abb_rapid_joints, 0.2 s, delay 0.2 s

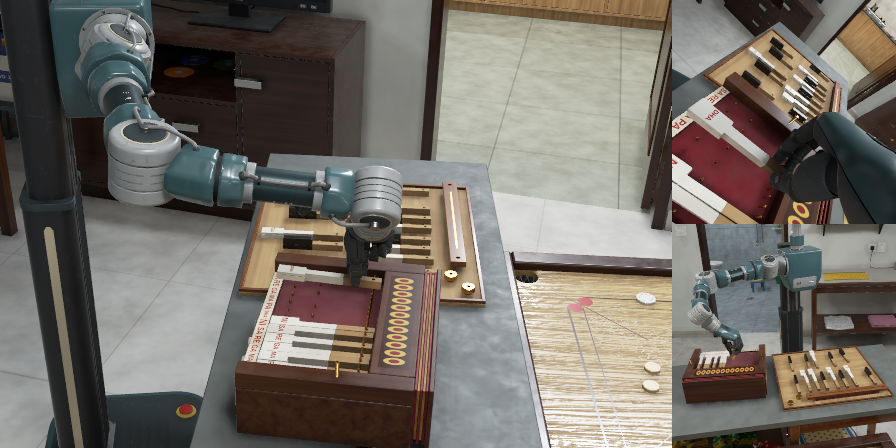R joints 61 81 -67 75 125 -86 -92, 434 -453 171, -4 2 -100, 15 99 2, 7, tips 15 38 125, 21 61 126, 3 60 126, -10 41 66, -21 39 60. Torso joints 730. Base. Camera 229 -1686 960, 12 86 -49, 99 -12 2
MoveAbsJ [61.4,81.1,-67.2,74.8,125.1,-85.9,-91.6], vmax, fine, tool0;
g_MoveTo 7.2;
Set_thumb [14.9,38.3,125.2];
Set_index [21.4,61.3,126.3];
Set_middle [3.2,59.7,125.7];
Set_ring [-9.9,40.6,66.2];
Set_little [-21.5,39.0,59.8];
Set_torso [730.0];
Set_base [0.0,0.0,0.0];

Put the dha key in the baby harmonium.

MoveAbsJ [57.8,80.5,-68.2,70.0,126.0,-84.8,-98.0], vmax, fine, tool0;
g_MoveTo 0.0;
Set_thumb [15.4,55.9,119.0];
Set_index [20.9,52.0,123.3];
Set_middle [3.9,53.5,122.9];
Set_ring [-10.0,40.7,66.2];
Set_little [-21.1,39.8,59.4];
Set_base [-0.2,0.0,0.0];
